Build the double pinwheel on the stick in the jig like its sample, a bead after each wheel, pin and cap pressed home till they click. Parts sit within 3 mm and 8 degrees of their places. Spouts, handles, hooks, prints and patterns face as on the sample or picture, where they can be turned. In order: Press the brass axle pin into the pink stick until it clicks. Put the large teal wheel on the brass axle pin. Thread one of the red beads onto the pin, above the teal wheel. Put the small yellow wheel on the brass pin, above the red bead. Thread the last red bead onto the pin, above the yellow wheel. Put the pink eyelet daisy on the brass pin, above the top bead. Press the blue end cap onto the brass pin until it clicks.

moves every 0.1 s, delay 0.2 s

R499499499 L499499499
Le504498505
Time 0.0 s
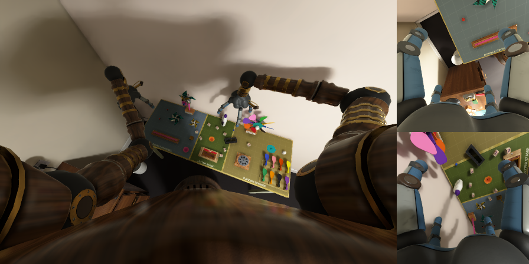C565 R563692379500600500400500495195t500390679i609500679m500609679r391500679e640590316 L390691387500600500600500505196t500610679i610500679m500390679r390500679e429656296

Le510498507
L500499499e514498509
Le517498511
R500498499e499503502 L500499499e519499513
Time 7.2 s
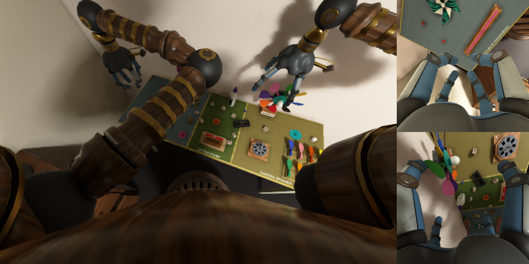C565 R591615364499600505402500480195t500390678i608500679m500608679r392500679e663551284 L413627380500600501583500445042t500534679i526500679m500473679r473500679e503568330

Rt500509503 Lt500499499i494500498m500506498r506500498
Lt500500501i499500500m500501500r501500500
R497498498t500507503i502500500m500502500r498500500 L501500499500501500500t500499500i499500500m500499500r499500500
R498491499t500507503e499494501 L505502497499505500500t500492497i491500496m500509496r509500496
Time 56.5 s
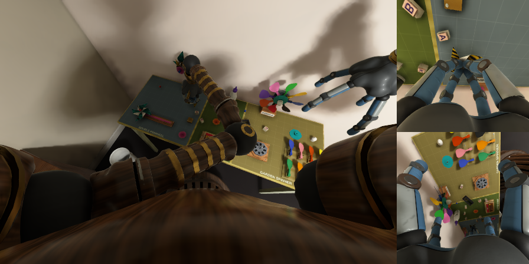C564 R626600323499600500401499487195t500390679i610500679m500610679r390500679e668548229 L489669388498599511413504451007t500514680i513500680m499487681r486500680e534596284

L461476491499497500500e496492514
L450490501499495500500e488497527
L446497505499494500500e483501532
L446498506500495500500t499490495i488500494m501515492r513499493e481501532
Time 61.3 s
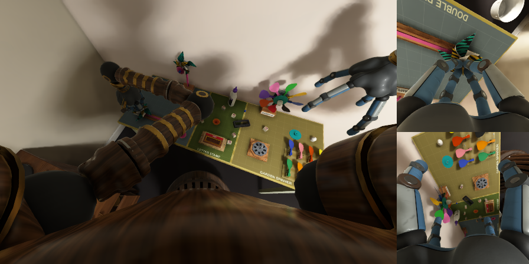C564 R627600323499600500401499487195t500390679i610500679m500610679r390500679e669548229 L405669371499600507432504427009t500514680i514500680m499485681r484500680e500602323

Lt500509499i510500499m500490498r492500498
Lt500509499i510500499m501491498r493500499
Lt500503499i504500500m500497499r498500500
Lt500499500i499500500m500501500
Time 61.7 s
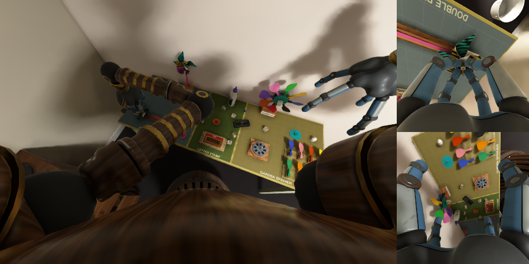C564 R627600323499600500401499487195t500390679i610500679m500610679r390500679e669548229 L405670371499600507432504427023t500522679i521500678m500479679r479500678e500602323

Lt500497501i498500501
Lr501500500
Lt500499500i499500500m500501500
Li499500500
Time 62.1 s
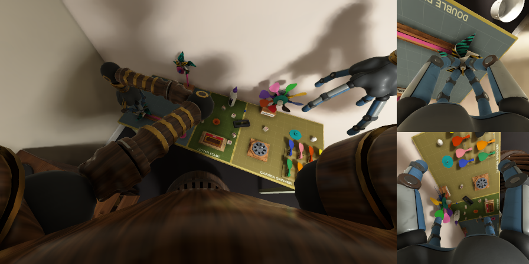C564 R627600323499600500401499487195t500390679i610500679m500610679r390500679e669548229 L405670371498600507432504427024t500521679i522500679m500478678r478500679e500602323

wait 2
L500495499e501494502
L500490499
L499483499
L499479499
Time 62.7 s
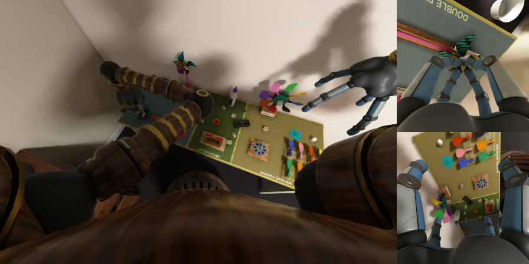C564 R627600323499600500401499487195t500390679i610500679m500610679r390500679e669548229 L405668371499600507432504427023t500521679i521500679m500479678r479500679e500601323

L499482499
L499487499
L499494499
hold
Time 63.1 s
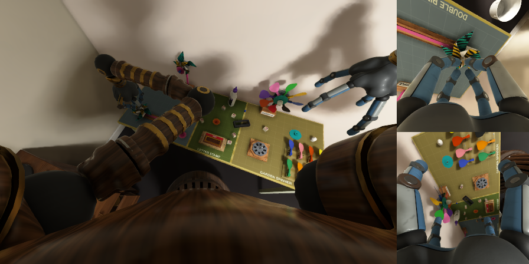C564 R627600323499600500401499487195t500390679i610500679m500610679r390500679e669548229 L405660371498600507432504427023t500521679i521500679m500479678r479500679e500597325

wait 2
Li501500500
Lt500513505i517500506m500488505r483500506
Lt500540509i560500509m500459509r446500509
Lt500568505i590500497m500432505r407500496
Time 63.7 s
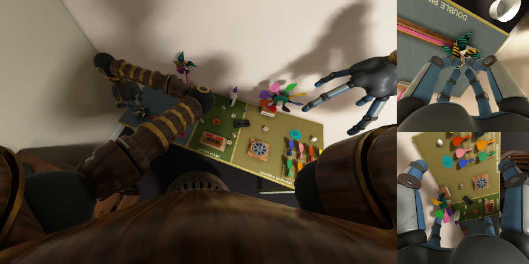C564 R627600323499600500401499487195t500390679i610500679m500610679r390500679e669548229 L405660371498600507432504427029t500525680i525500681m500476680r475500680e500597325

Lt500562497i593500478m500431496r405500480
L499499499t500545492m500450491r431500472
Lt500525492i529500484r468500480
Li516500489r487500490
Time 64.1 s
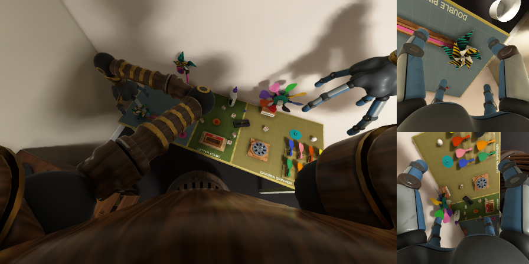C564 R627600323499600500401499487195t500390679i610500679m500610679r390500679e669548229 L405660371498600507432504427167t500594684i620500675m500407684r378500675e500597325

Li511500492r492500493
Li508500493
L499499500t500491501i504500496m500502500
L499494502t500485501m500508500
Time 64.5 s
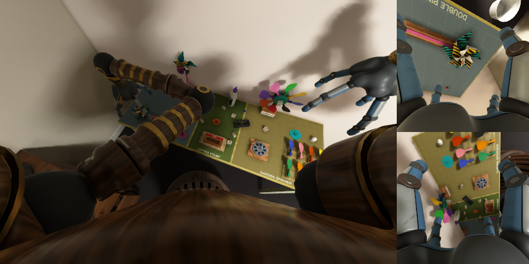C564 R627600323499600500401499487195t500390679i610500679m500610679r390500679e669548229 L405660371498600507432504427196t500612678i644500659m500391679r356500659e500597325

L499489506t500487500m500512500e498491505
L501490515t500492499m500511499e496489507
L503494522499501500500t500495500m500511500e496492506
L504501525t500496500m500511500e495496505
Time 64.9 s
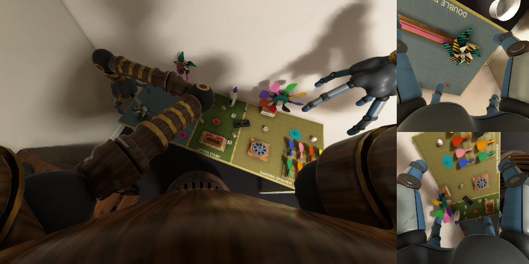C564 R627600323499600500401499487195t500390679i610500679m500610679r390500679e669548229 L405656373499600507432504427176t500597679i646500657m500401679r356500660e500595326

L505505526500502500500t500495500m500512500
L506507526t500493500m500511500
L506507526500501500500t500492500m500512500
L506507526500501499500t500492500m500512500
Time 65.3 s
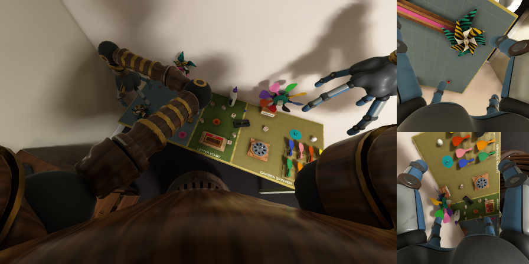C564 R627600323499600500401499487195t500390679i610500679m500610679r390500679e669548229 L407657385499600506430503428155t500590679i646500657m500415679r356500660e498593328

L507506526500501499500t500493500m500512500e492497506
L507505526500502500500t500493500m500512500e493495506
L507504526t500492500m500512500e491496507
L508503526500501500500t500491500m500512500e490497507
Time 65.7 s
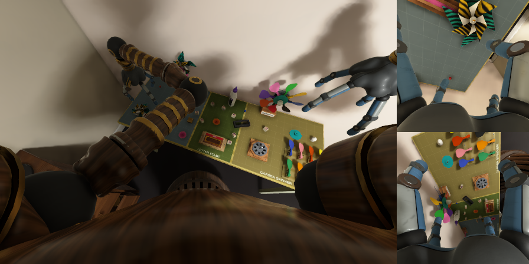C564 R627600323499600500401499487195t500390679i610500679m500610679r390500679e669548229 L411661399499600504429502430128t500579679i646500657m500432679r356500660e493592332

L507502527500501500500t500492500m500512500e489497507
L507501527t500489500m500512500e488496508
L508501526500502499500t500488500m500512499e487495508
L508501526t500488500m500512494e486495508
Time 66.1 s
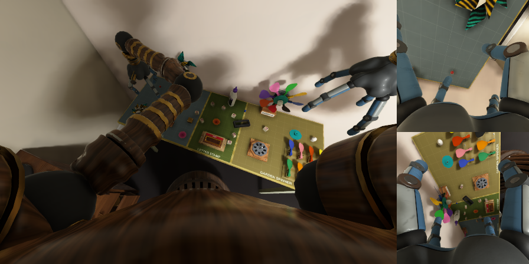C564 R627600323499600500401499487195t500390679i610500679m500610679r390500679e669548229 L415662411499600503428501431102t500567679i646500657m500446679r356500660e488590335

L508502526500501500500t500488500m500512490e485496508
L509505525500501500500t500487500m500511488
L509509523501502499500t500487496m500512490
L509515520501502499500t500488490m500511494
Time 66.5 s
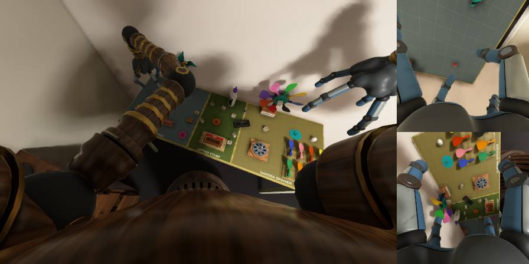C564 R627600323499600500401499487195t500390679i610500679m500610679r390500679e669548229 L419664423499600501426500432069t500551679i646500657m500462669r356500660e481588339

L508519517500501500500t500489487m500510497
L507522513500501500500t500489489
L506524510t500490494m500505500
L505521507501501499500t500493497
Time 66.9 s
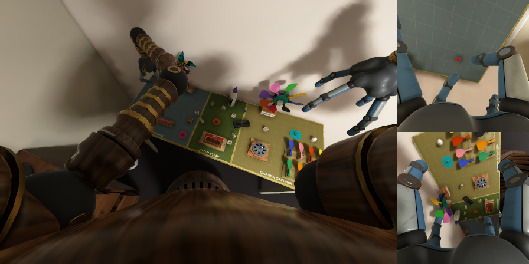C564 R627600322499600500401499487195t500390679i610500679m500610679r390500679e669548229 L423672431499600500425499434041t500535666i646500657m500474663r356500660e474591341

L504514504t500495499
L502506501t500496500e495499503
L500501499500501500500t500496500
Lt500498499m500501499
